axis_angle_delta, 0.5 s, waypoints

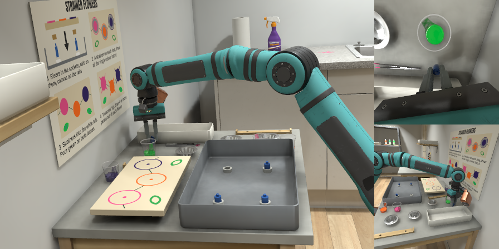R 840 -480 42, 0 0 -100, 98 18 0, 17. Camera 543 1062 550, 10 -95 -29, -99 -8 -8

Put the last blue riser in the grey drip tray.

position: -11.1 10.4 8.3; rotation: 0.00 0.00 1.00 20.2; gripper: 0.0
